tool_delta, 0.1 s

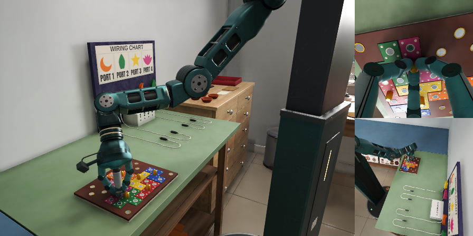R -171 417 576, 1 100 3, -33 -2 94, 6, tips 0 -11 151, 10 6 152, -10 6 152. Base. Camera 444, 0 33 95, 100 0 0

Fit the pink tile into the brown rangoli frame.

R500500501500500500496t500509495i487493491m514492491 B500500500
